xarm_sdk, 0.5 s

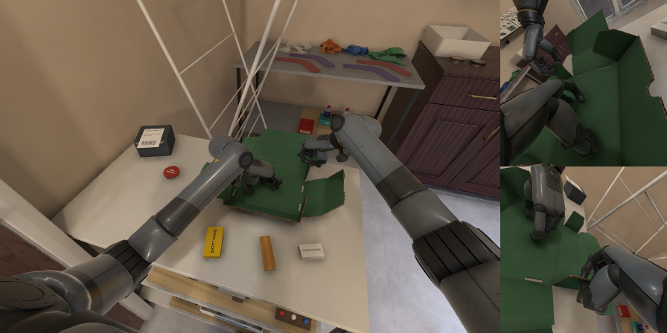R 719 -10 850, 7 3 -100, 38 92 6, 0, tips 17 36 108, 24 52 110, 6 44 75, -13 40 67. L 590 125 807, 1 -2 -100, -58 82 -2, 34, tips 17 -12 111, 27 -81 113, 6 -44 75, -13 -40 67. Base. Head 17 45. Camera 124 23 1384, 68 21 -70, 29 -96 0
right.set_servo_cartesian([719.0, -9.8, 849.8, 176.8, 3.2, 157.6])
right.set_gripper_position(0)
right.move_thumb(17.4, 36.3, 108.2)
right.move_index(24.3, 51.9, 109.5)
right.move_middle(5.6, 43.8, 75.1)
right.move_ring(-13.1, 40.3, 66.9)
left.set_servo_cartesian([589.7, 124.5, 806.8, -179.0, -0.1, -144.8])
left.set_gripper_position(304)
left.move_thumb(17.3, -11.6, 111.0)
left.move_index(27.0, -81.1, 113.2)
left.move_middle(5.6, -43.8, 74.9)
left.move_ring(-13.1, -40.4, 66.7)
base.move(0.0, 0.0, 0.0)
head.move(17.1, 44.8)

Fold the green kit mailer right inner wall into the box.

right.set_servo_cartesian([715.4, -9.7, 852.6, 176.9, 4.6, 157.6])
right.move_thumb(19.1, 49.0, 101.9)
right.move_index(23.3, 39.5, 101.4)
right.move_middle(5.6, 43.9, 69.8)
right.move_ring(-13.2, 40.4, 61.7)
left.set_servo_cartesian([587.8, 126.7, 791.1, -179.9, -0.3, -145.0])
left.set_gripper_position(294)
left.move_thumb(16.3, -12.6, 112.0)
left.move_index(27.0, -80.1, 114.2)
left.move_middle(5.6, -44.0, 74.5)
left.move_ring(-13.1, -40.3, 65.9)
